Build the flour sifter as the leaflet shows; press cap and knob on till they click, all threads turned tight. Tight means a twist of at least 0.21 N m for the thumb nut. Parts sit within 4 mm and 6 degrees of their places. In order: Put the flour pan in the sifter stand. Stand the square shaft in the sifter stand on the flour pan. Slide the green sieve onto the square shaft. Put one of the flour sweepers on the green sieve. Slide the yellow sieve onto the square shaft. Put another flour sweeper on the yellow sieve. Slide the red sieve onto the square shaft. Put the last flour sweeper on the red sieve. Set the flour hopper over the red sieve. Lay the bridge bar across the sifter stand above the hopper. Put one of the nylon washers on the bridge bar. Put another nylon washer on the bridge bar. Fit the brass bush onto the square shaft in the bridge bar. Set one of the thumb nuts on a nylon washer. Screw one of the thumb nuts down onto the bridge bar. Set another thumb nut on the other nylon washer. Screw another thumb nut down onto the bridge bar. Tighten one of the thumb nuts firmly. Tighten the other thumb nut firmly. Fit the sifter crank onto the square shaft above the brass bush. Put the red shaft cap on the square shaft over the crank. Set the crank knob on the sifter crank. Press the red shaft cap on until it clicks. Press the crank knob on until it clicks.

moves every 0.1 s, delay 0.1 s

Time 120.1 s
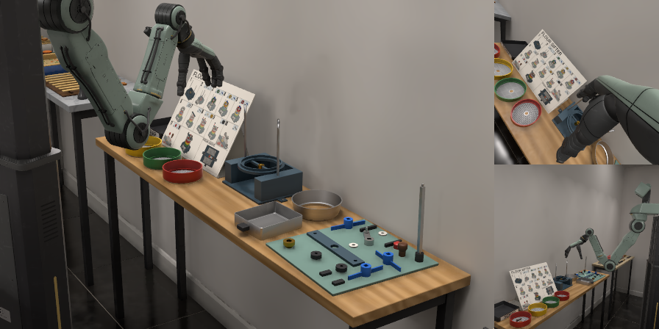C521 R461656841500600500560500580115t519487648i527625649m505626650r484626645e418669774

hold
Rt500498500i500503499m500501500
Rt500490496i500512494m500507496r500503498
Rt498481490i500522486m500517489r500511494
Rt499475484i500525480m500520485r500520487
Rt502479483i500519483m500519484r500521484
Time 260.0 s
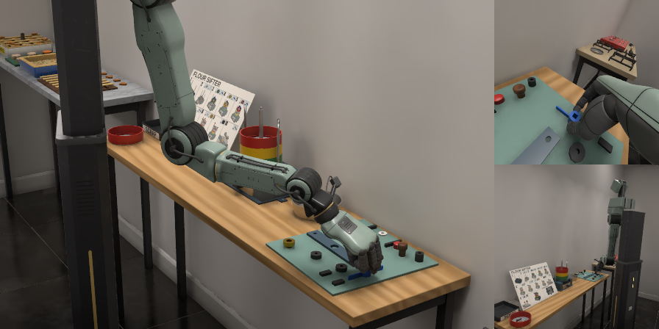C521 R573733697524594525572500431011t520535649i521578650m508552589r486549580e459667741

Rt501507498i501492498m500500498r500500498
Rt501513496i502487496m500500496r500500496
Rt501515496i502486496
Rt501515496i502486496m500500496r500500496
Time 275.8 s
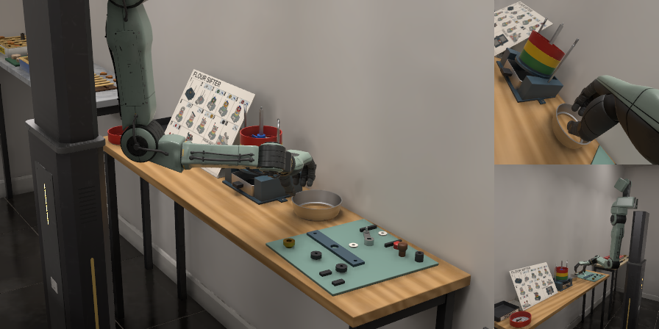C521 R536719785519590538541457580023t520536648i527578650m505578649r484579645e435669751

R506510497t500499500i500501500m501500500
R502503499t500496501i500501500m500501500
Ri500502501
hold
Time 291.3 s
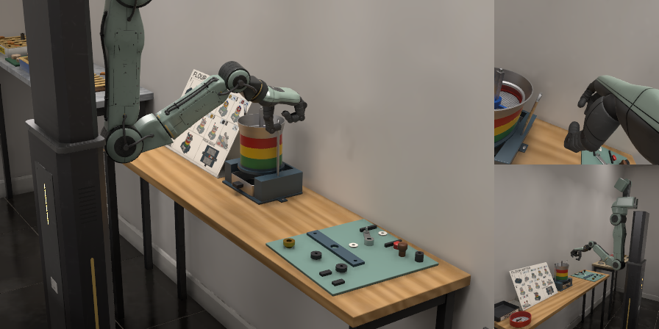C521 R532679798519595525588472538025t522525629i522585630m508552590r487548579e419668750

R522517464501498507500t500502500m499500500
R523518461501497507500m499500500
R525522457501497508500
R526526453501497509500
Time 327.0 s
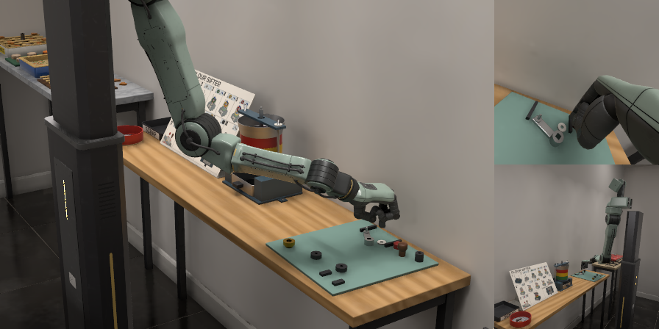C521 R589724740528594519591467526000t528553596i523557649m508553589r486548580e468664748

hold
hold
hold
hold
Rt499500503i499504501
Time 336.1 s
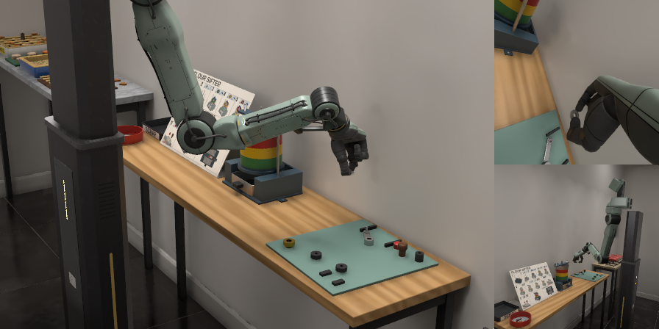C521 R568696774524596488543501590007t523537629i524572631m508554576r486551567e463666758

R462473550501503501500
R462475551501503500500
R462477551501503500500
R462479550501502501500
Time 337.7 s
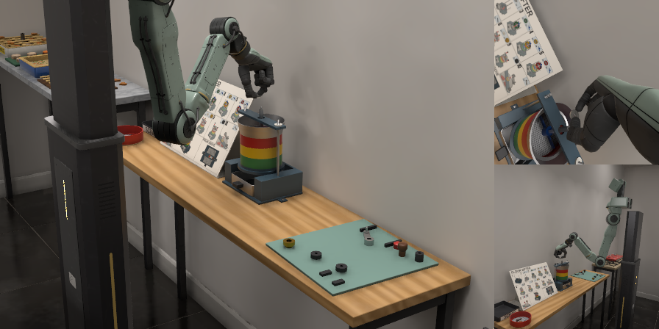C521 R505668859522596485556501583007t523537629i524572631m508554576r486551567e450666782

R484517522
R493519508
R499514501
R500506499
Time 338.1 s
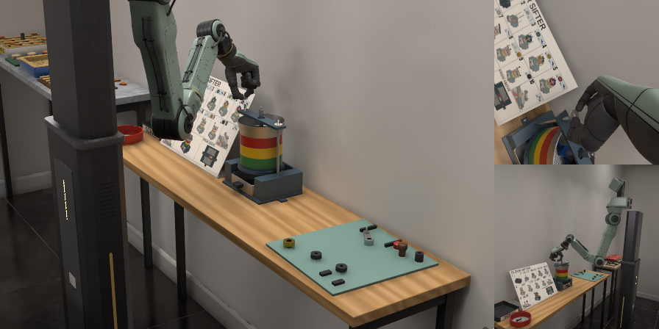C521 R499675867521596484556501583007t523537629i524572631m508554576r486551567e448666781

hold
hold
hold
hold
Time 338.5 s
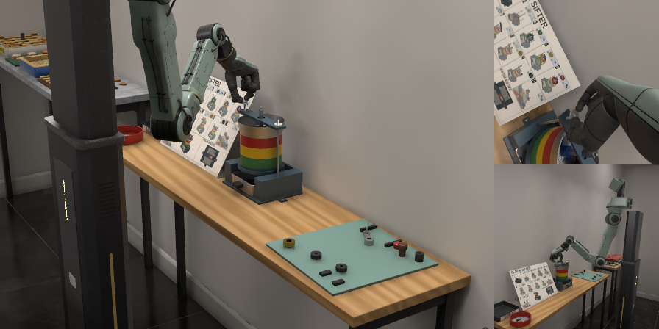C521 R499676867521597485556500583007t523537629i524572631m508554576r486552567e448666781

hold
hold
R501500500
R503501499502500504500
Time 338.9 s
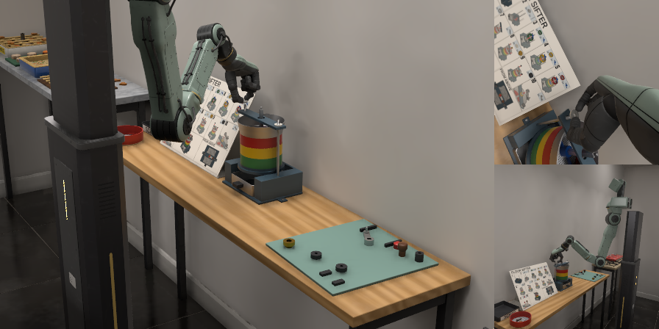C521 R499676867521597485556500583007t523537629i524572631m508554576r486552567e448666781

R504502498504500508500
R503504498504500507500
R502505499
R501505499501500501500
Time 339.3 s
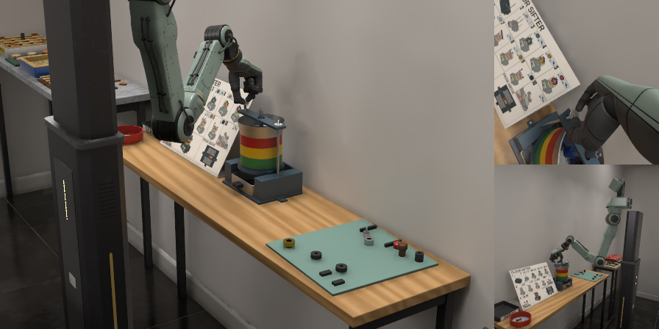C521 R500678867513599490556501583007t523537629i524572631m508554576r486551567e449666779

R500505500
hold
hold
hold
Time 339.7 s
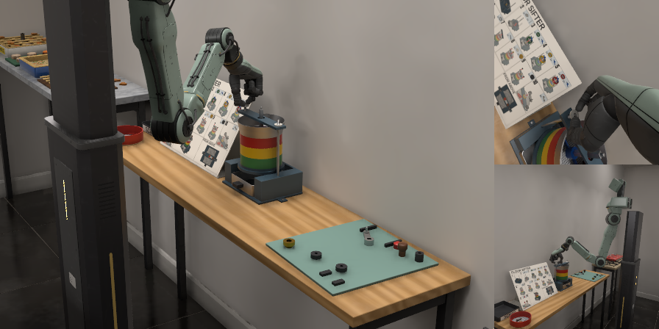C521 R500679867513599490556501583007t523537629i524572631m508554576r486551567e448666778

hold
hold
R500504500
R500508500
R500509500
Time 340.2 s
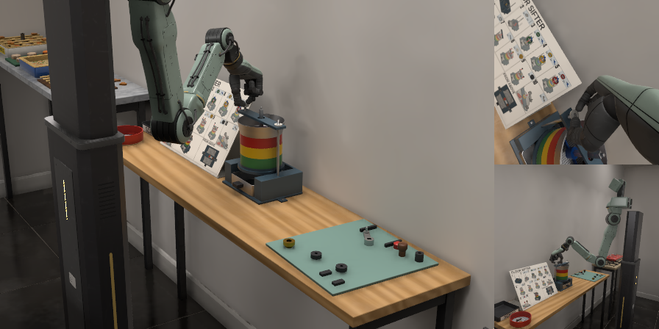C521 R500680867513599490556501583007t523537629i524572631m508554576r486552567e448667778

R500507500
R500504500
hold
hold
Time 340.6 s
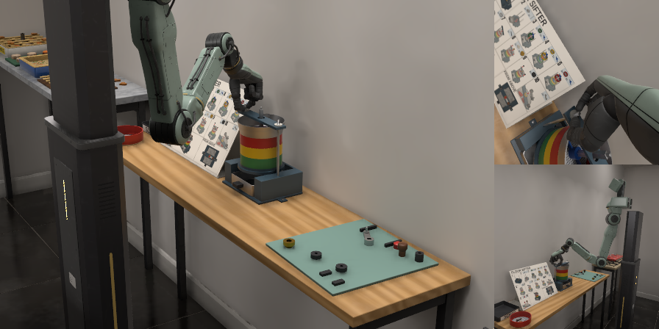C521 R500683867513599490556501583007t522537629i524572631m508554576r486552567e448667777

Rt500504498i501496498
Rt500500501i500499500
Rt500499500i500501500
hold
Rt500498500i500502500
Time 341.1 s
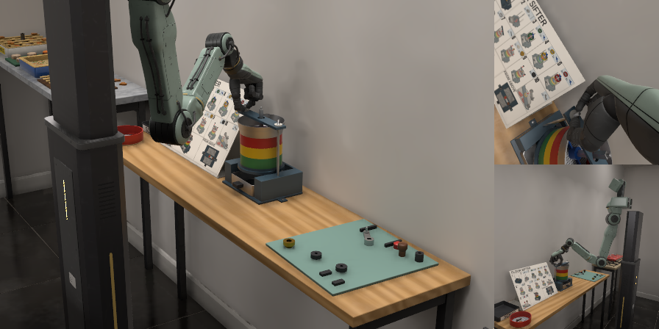C521 R500683867513599490556501583008t522536630i524573631m508554576r486552567e448667777

Rt500496500i499506500m500499506r500498505
Rt500493500i499509500m500499507r500499506
Ri499508500m500500507r500499506
Rt500497499m500500507r500499507
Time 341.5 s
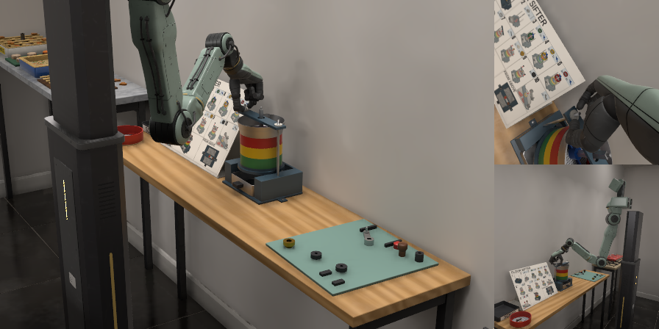C521 R500683867513599490556501583018t522530629i523581631m508553582r486550573e448667777

Rm500500506
R500495500m500499505r500499504
R500487500r500499502
R500482500
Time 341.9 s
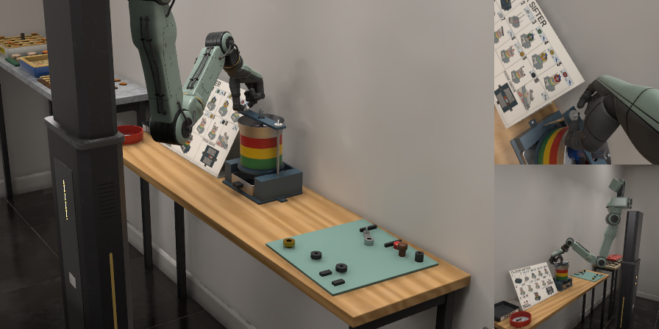C521 R500680867513599490556501583019t522530629i523582631m508552589r486548579e448667778

R500482500r500500501
R500487500
hold
hold
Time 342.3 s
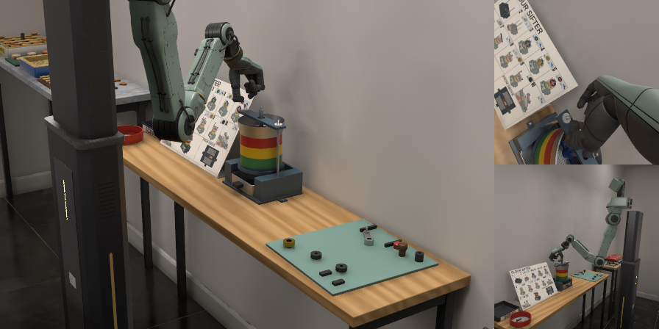C521 R500675867513599490556501583019t522530629i523582631m508552589r486548580e449666781

hold
Rt500500501i499501502
Rt501493510i498510512
Rt501478519i497526518
Rt501465518i498534515
Rt497466508i499527505
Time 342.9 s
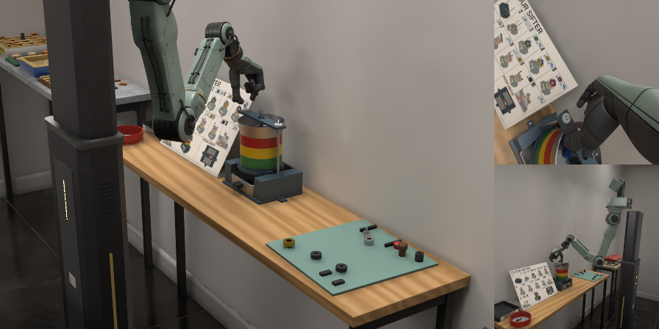C521 R500675867513599490556501583043t523515644i520602647m508552589r486548580e449666781

Rt496479500i500514499
Rt497491498i500506498
Ri500506498
hold
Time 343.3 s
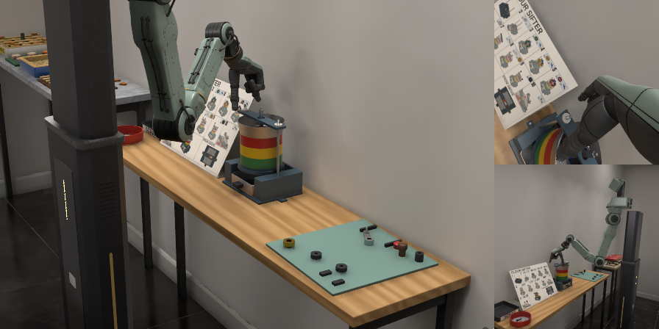C521 R500675867513599490556501583080t520488648i519621650m508552589r486548580e449666781

hold
R500498500
R500489500
R500480500
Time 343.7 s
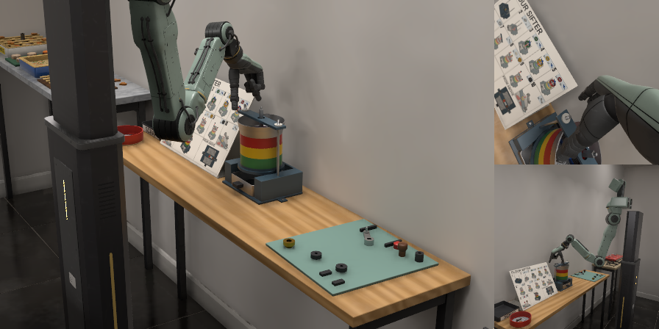C521 R500673867513599491556501583081t520487647i519621649m508552589r486548580e450666782

R500477500
R500480500
R500489500
R500496500
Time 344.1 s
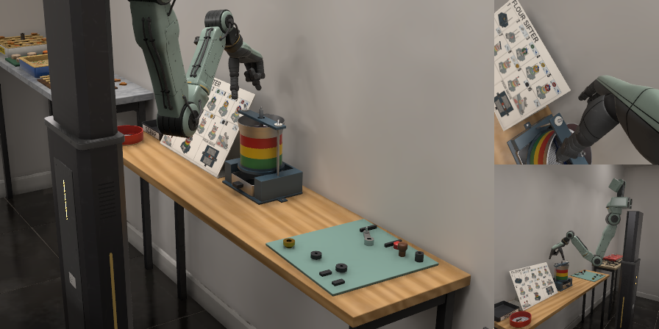C521 R500665867513599491556501583081t520487647i519621649m508552589r486548580e452664786

hold
hold
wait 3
B494500500
B483500500
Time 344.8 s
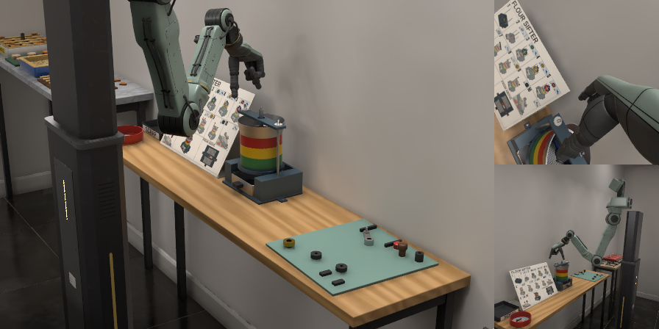C521 R500665867512599490556501583081t520487647i519621649m508552589r486548580e452664786

B471500500
B461500500
B453500500
B447500500
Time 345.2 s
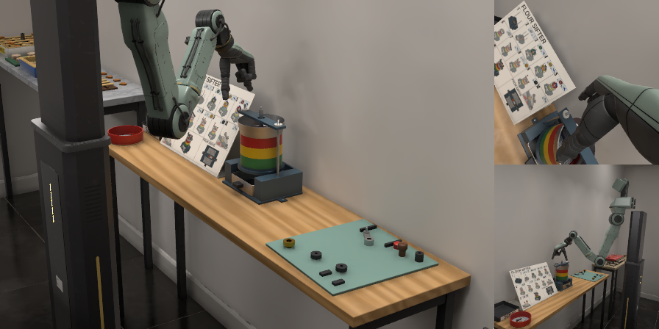C521 R488665860512599490556501583081t520487647i519621649m508552589r486548580e438664778

B445500500
B445500500
B448500500
B453500500
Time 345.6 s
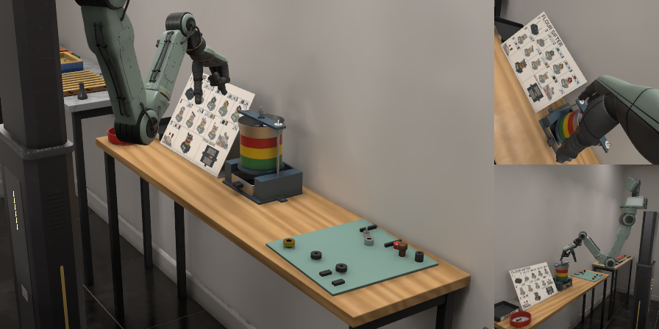C521 R468665847513599490556501583081t520487647i519621649m508552589r486548580e418664765

B461500500
B471500500
B483500500
hold
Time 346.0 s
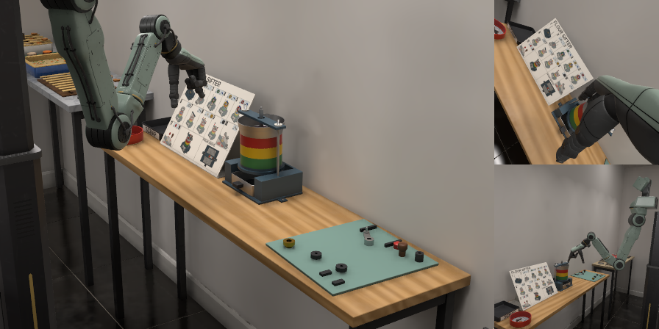C521 R454664838513599491556501583081t520487647i519621649m508552589r486548580e406664758

hold
hold
hold
hold
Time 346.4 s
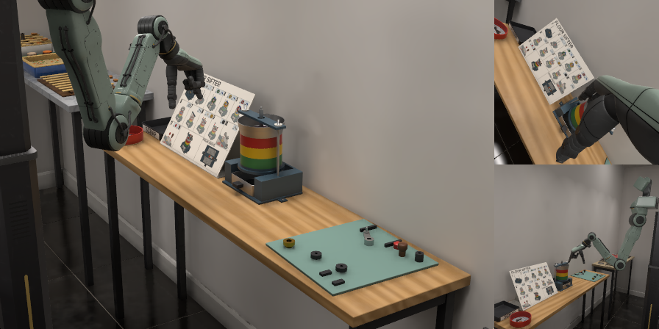C521 R455665839512599490556501583081t520487647i519621649m508552589r486548580e406664758

hold
hold
hold
hold
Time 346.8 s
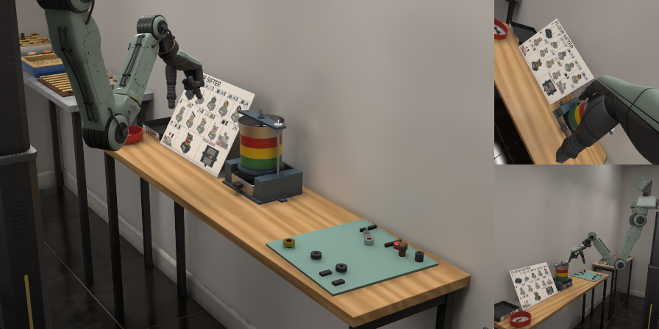C521 R454665838513599490556501583081t520487647i519621649m508552589r486548580e406664758

hold
hold
R508506489500501500500t500505501i500499500
R517514478500502500500t500509501i500496500
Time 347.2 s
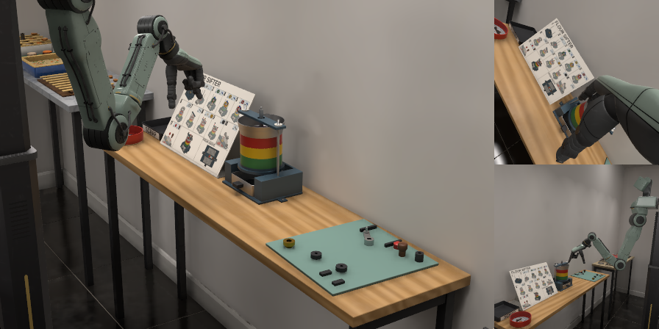C521 R454665838513599490556501583081t520487648i520621650m508552589r486548580e406664756

R525521466501505501500t500511501i500493500
R531525458501508501500t500511500i500494499
R534527455501510501500t500511500i500495499
R534528455502511501500t500511500i500494499
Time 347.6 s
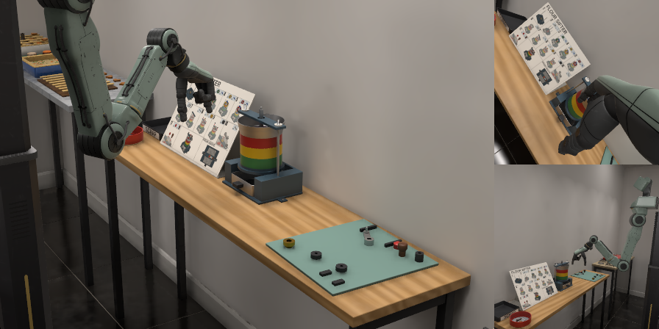C521 R466675822510599490563501578062t520501649i520611650m508552589r486548580e403667743

R534529454502513501500t500511500i500492500
R535529453501514501500t500511500i500490500
R535529453501515501500t500510500i500490500
R535529453502516501500t500510500i500489500
